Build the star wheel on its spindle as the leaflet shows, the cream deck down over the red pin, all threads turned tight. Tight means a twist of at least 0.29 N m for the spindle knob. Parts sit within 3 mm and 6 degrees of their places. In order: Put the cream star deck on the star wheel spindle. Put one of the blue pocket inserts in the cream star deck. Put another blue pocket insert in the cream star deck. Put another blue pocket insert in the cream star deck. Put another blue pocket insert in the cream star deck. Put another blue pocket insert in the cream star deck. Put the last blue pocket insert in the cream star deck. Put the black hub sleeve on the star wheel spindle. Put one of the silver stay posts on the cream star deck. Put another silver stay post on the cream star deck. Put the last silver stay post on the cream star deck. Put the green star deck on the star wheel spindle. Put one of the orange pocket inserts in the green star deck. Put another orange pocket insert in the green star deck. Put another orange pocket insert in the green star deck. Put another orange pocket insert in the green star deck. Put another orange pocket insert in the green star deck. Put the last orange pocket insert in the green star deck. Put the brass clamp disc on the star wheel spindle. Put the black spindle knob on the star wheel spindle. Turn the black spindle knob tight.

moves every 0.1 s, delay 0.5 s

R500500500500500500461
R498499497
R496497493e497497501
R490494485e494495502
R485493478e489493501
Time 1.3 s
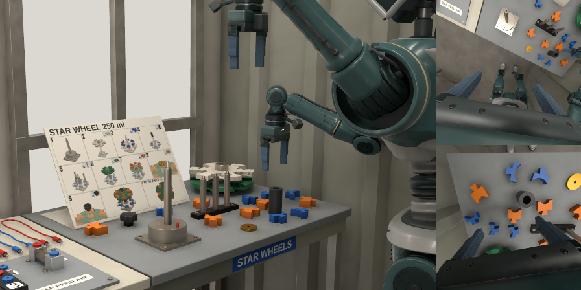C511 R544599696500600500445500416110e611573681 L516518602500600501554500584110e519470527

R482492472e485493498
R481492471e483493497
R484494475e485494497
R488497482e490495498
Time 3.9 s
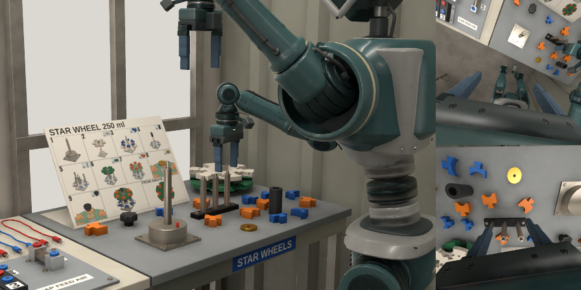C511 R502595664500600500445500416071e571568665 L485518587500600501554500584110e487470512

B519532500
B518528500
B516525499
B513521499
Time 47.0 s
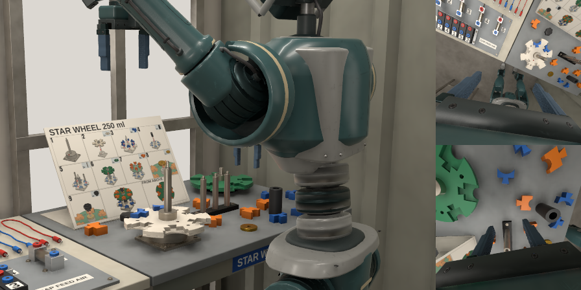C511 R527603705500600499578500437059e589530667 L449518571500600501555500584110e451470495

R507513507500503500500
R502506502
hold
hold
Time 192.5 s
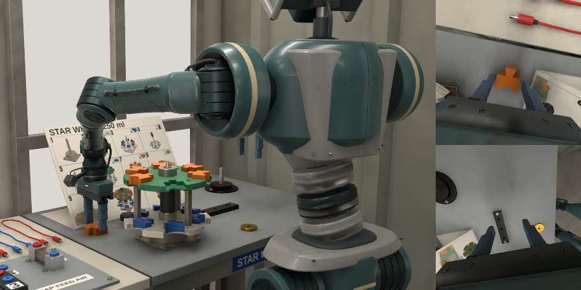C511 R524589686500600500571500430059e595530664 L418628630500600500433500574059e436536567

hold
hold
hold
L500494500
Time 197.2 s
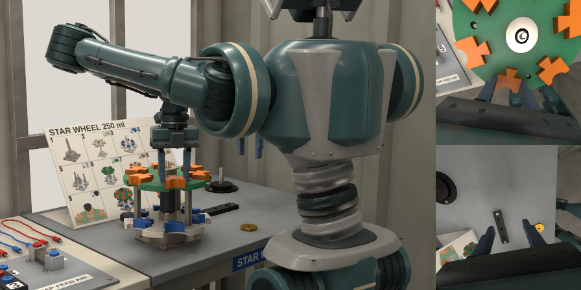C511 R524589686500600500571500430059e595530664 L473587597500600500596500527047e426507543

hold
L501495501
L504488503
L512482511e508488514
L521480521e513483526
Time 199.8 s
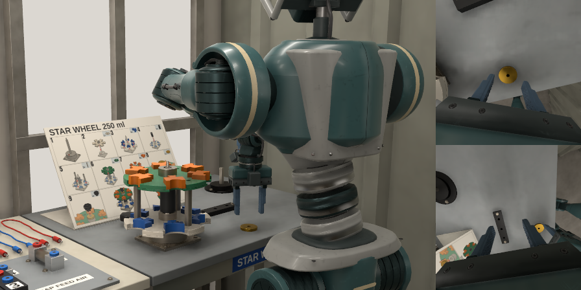C511 R524589686500600500571500430059e595530664 L522621643500600500597500525059e473532597

L500519498
L500523498
L501519498
L500512499
L500506500
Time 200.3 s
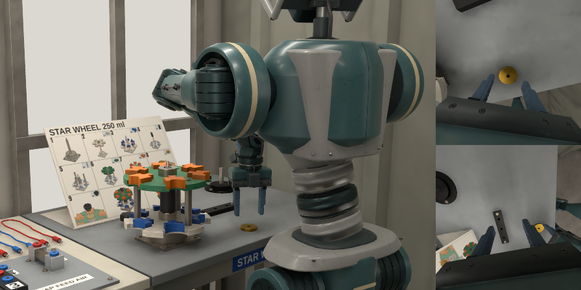C511 R524589686500600500571500430059e595530664 L522623643500600500597500525059e473533597

L500502500
hold
L500499500500500500477
hold
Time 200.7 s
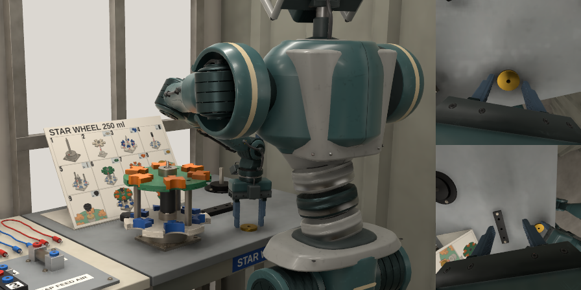C511 R524589686500600500571500430059e595530664 L522630642500600500597500525059e474537597

L500500500
hold
hold
hold
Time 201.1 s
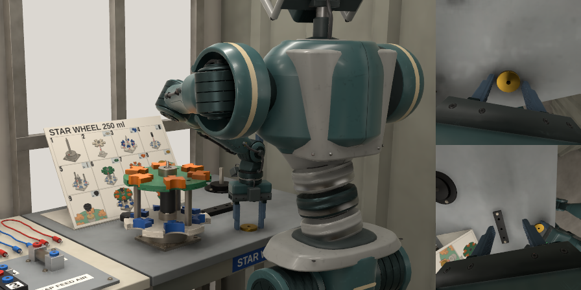C511 R524589686500600500571500430059e595530664 L522631642500600500597500525055e475538597

L499494500
L497485499
L493469497
L488456494e481467496
Re500497500 L482445492e474458490
L477440490e471456485
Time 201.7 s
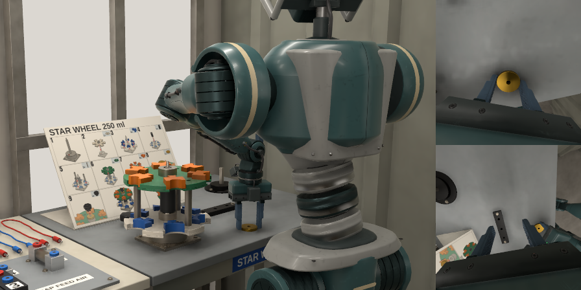C511 R524589686500600500571500430059e595530664 L522631642500600500597500525047e474538597

L475437489
L474438488
R500500500 L470441487
L465447484
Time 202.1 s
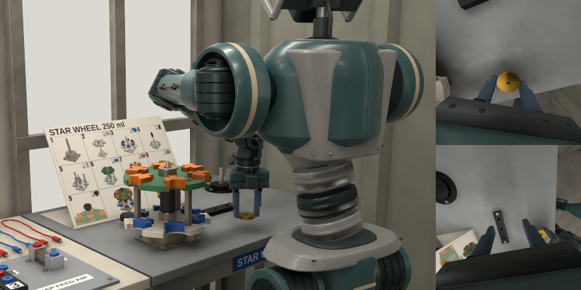C511 R524589686500600500571500430059e595530664 L518617640500600500597500525047e467525595

L457458480499499500500
L449468477e465483458
L443480475e465489454
L442489474e467497453
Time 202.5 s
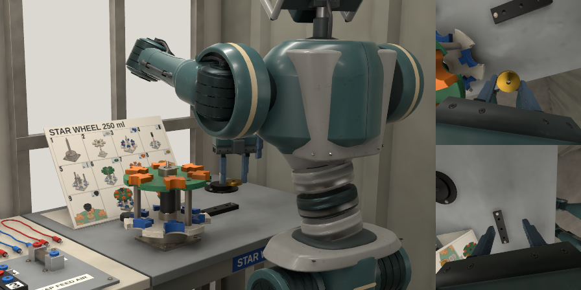C511 R524589686500600500571500430059e595529664 L508591636500600501597500525047e454509585

L449499477e473503459
L460505482e481506469
L475509489e489505481
L487509494
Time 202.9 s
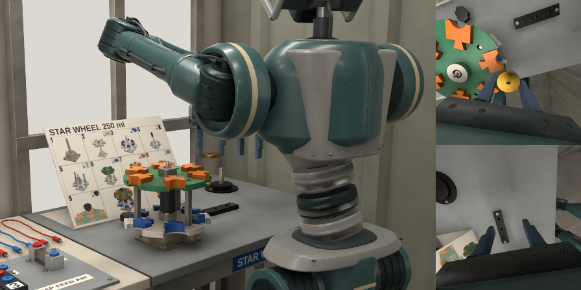C511 R524589686500600500571500430059e595529664 L489575627500600500597500526047e440501568

hold
hold
L500500500
hold
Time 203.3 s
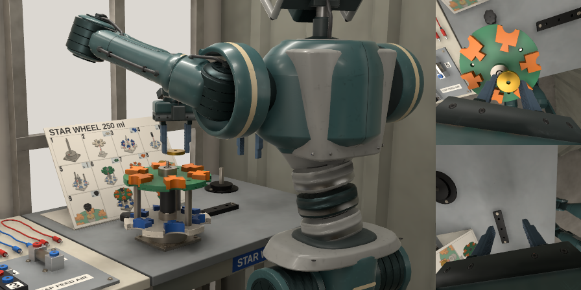C511 R524589686500600500571500430059e595529664 L470575618500600500597500526047e432503554

hold
L500501500
L501502499
L501503499
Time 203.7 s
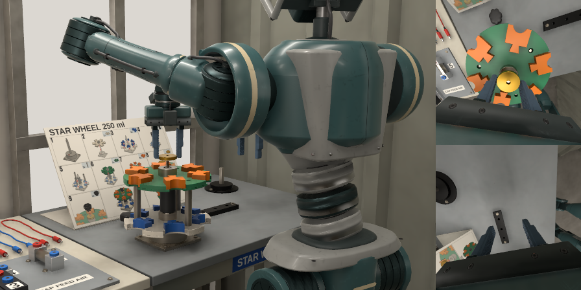C511 R524589686500600500571500430059e595529664 L468576617500600500597500526047e431504554

L500503500
L500504500
L500505500
L500506500
L500506500
L500505500
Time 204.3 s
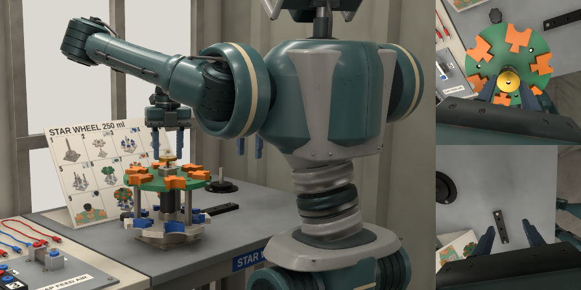C511 R524589686500600500571500430059e595529664 L468577617500600500597500526047e431504554

L501505500
L501505500
L500504500
hold
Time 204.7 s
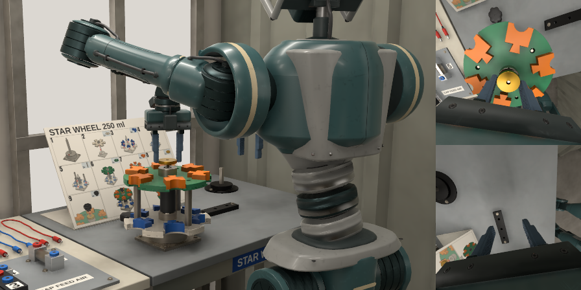C511 R524589686500600500571500430059e595529664 L468580617500600500597500526047e431505554

L500502500500500500511
hold
L500501500
hold
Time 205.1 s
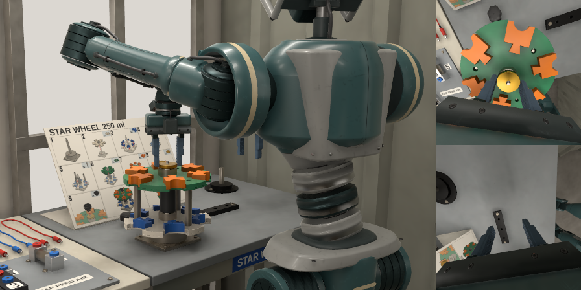C511 R524589686500600500571500430059e595529664 L468582617500600500597500526047e431506555

hold
hold
L499495500500498500500
L498489501500495500500
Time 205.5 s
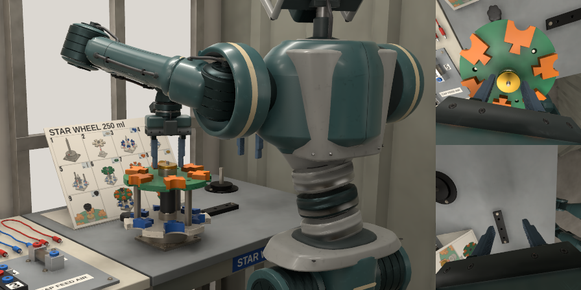C511 R524589686500600500571500430059e595529664 L468583617500600500597500526058e431507555

L496485504500487500500
L494484507500478500500
L491488510500467500500e504491502
L488493513500459500500e504492504
L487497514500454500500e504495506
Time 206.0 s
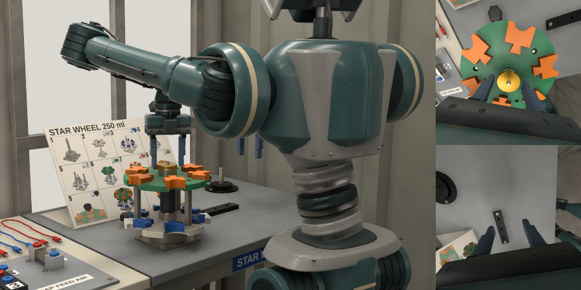C511 R524589686500600500571500430059e595529664 L468581617500600500596500528058e431506555

L487499514500452501500e505495507
L487500514500452501500
L486500515501452501500
L486501514501452500500
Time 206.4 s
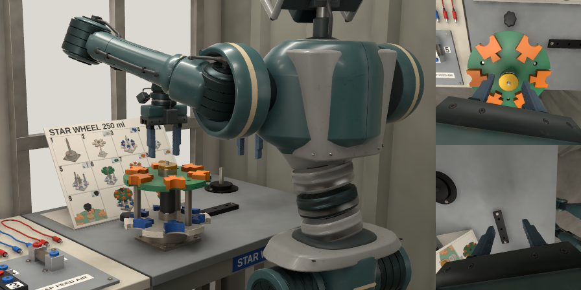C511 R524589686500600500571500430059e595529664 L464575621500600500574500567058e432503555

L486502514500452500500
L487502514500452500500e507497510
L487503514500451501500e508496511
L487503514500452501500e507498510
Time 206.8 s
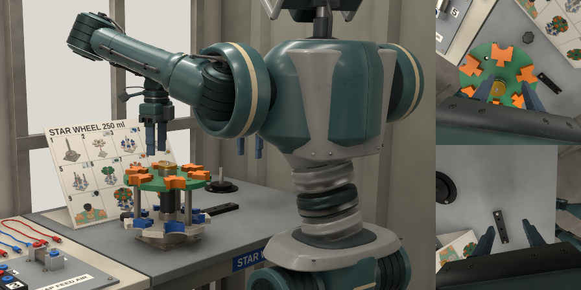C511 R524589686500600500571500430059e595529664 L458575627500600500515500599058e434501558

L487504514500452501500e507500511
L486505514501452501500e507501511
L486505515501452501500e507502512
L487508514500452500500e506507512
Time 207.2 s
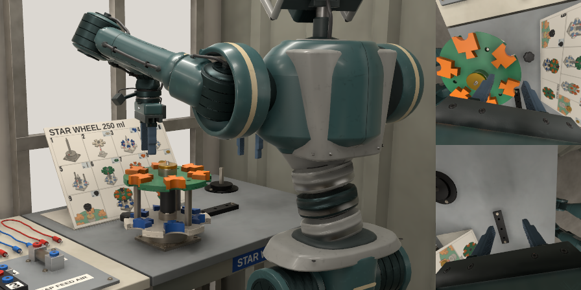C511 R524589686500600500571500430059e595529664 L453576633500600500448500585058e437501562

L487513514500452500500e503515512
L487526513500454500500
L487538513500457501500
L489551511500461501500e505535516
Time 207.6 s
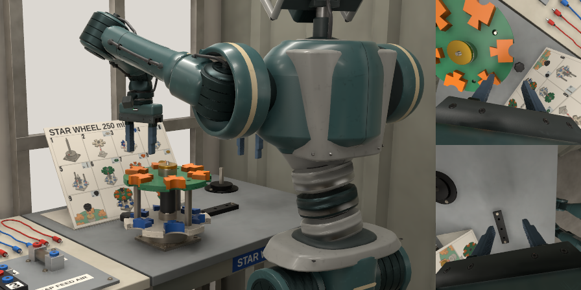C511 R524589686500600500571500430059e595529664 L447578639500600500405500532058e439501567

L491557510501465501500e505541515
L492556507501473501500
L495547506500481501500
L497532503500490500500
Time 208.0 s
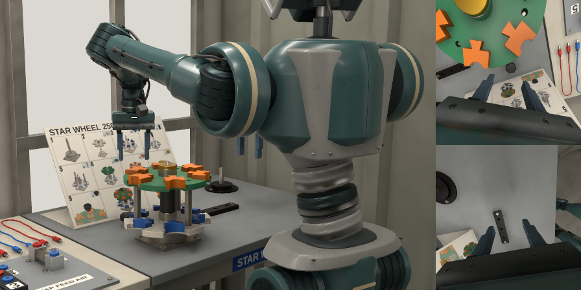C511 R524589686500600500571500430059e595529664 L441588644500600499406500467058e441509573

L499519501
L499508500
hold
hold
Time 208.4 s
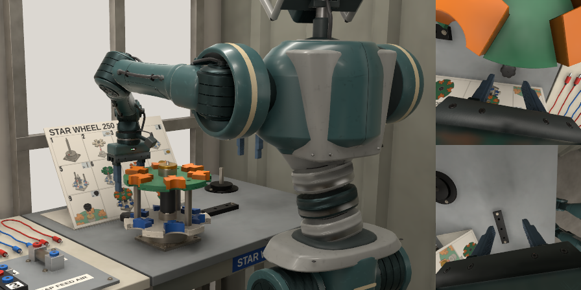C511 R524589686500600500571500430059e595529664 L438610648500600499427500432058e444525579

hold
L500506500
L499514500
L499523500
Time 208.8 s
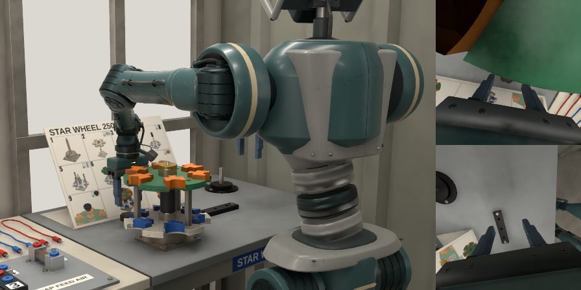C511 R524589686500600500571500430059e595529664 L438615648500600500429500430058e446529580

L499527500
L500523500
L500515500
L500507500
hold
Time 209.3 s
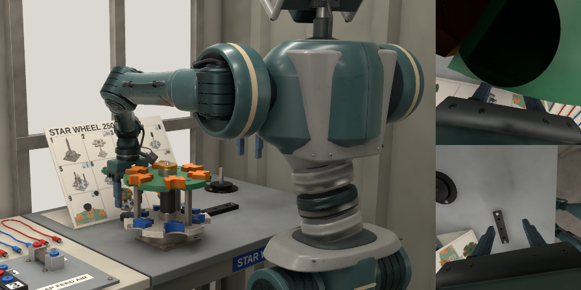C511 R524589686500600500571500430059e595529664 L438619648500600500429500430058e447533581

hold
L500500500500500500476
hold
hold
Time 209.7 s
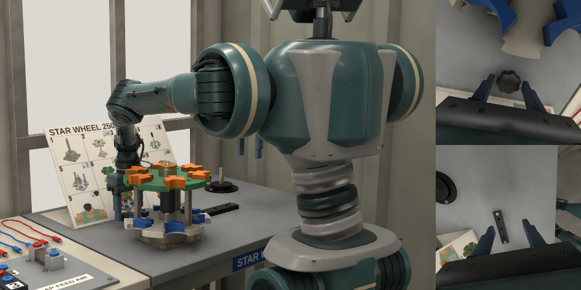C511 R524589686500600500571500430059e595529664 L437627648500600500429500430058e449538582

hold
hold
hold
L500494500
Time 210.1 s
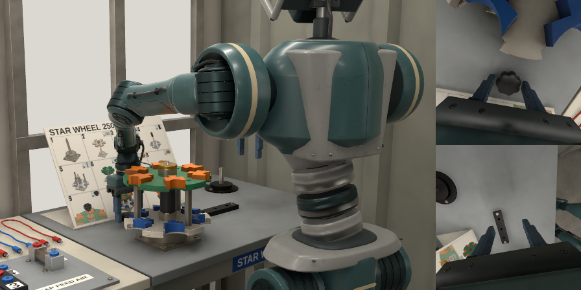C511 R524589686500600500571500430059e595529664 L437628648500600500429500430048e449538582

L500486500
L500474500
L501463500500499500500
L502452499500498500500
L503446497500497500500
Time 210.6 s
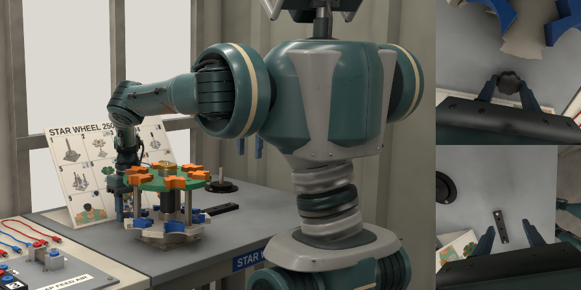C511 R524589686500600500571500430059e595529664 L438627648500600500429500430046e449538582

L505441495500495500500e491457487
L508438492500492500500
L513440487499487500500
L518446480499481499500
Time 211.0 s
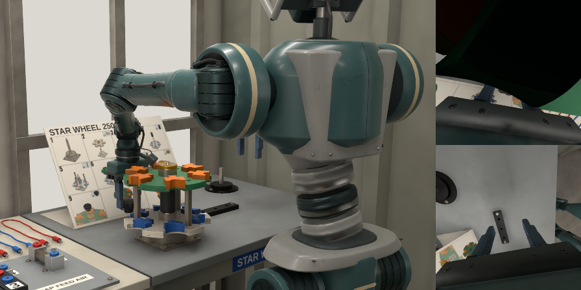C511 R524589686500600500571500430059e595529664 L438615648500600500429500429046e446531580

L527455472500473499500e491465472
L534464464500465500500e491469469
L540475459500460500500
L541484457499458500500
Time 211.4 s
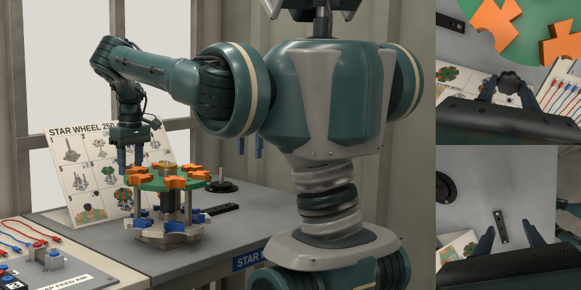C511 R524589686500600500571500430059e595529664 L441588644499600500438500421046e441509573

L537495462499462499500e497485480
L529503470499470499500e496495487
L518508482500481499500e497500494
L509509491500490500500
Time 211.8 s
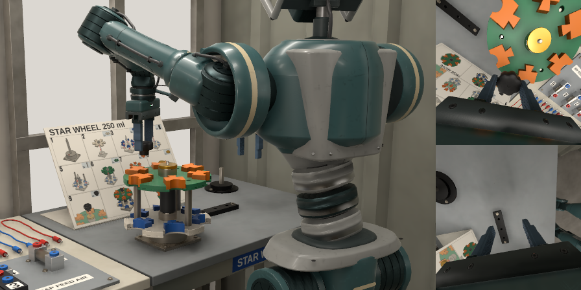C511 R524589686500600500571500430059e595529664 L454572630499600501480501402046e438495560

hold
L501502499
hold
hold
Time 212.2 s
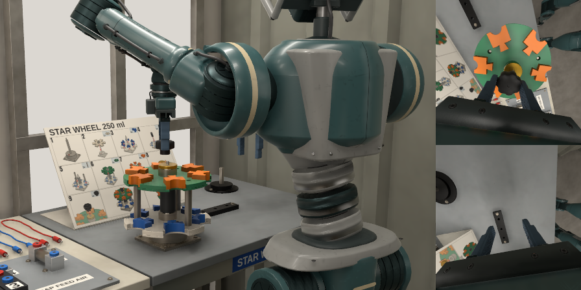C511 R524589686500600500571500430059e595529664 L467572618500600500523500403046e437490554

hold
L499502501
L499505501
L498506501
L499506501
L499505501
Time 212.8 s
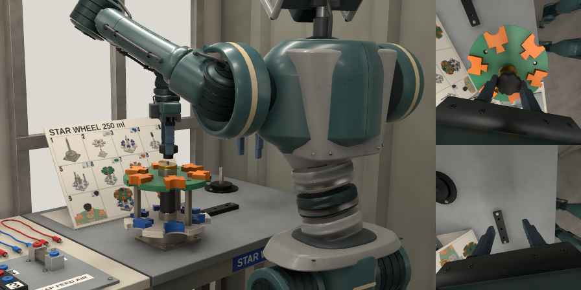C511 R524589686500600500571500430059e595529664 L468573617500600500526500404046e437491554

L500505500
L500500500
hold
hold
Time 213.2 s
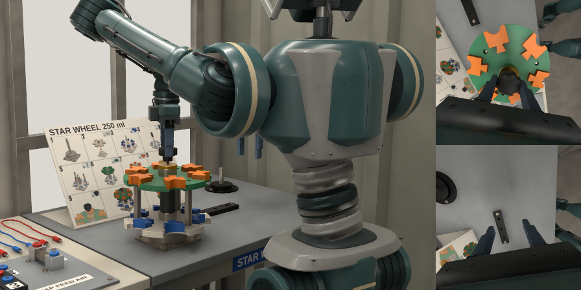C511 R524589686500600500571500430059e595529664 L467575617500600500526500404046e437492555

hold
hold
hold
L499500501500522500500
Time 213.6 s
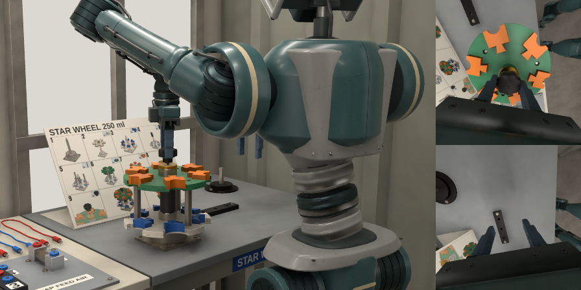C511 R524589686500600500571500430059e595529664 L467575617500600500526500404046e437492555

L499501501500545500500
L499501501500556499500
L499501501500557499500
L499501500500556500500e496508499
L499501500499556500500
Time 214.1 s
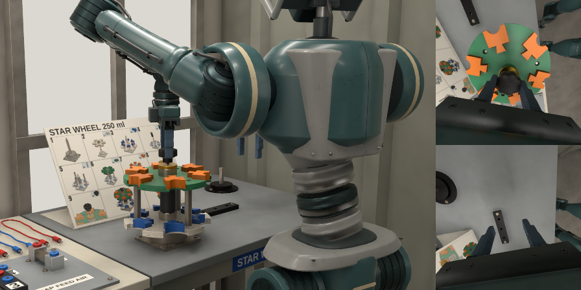C511 R524589686500600500571500430059e595529664 L467575617500600500516500401046e436492555

L499501500499557499500
L498501499499557499500
L498501499499557500500e497507499
L497501499499554500500
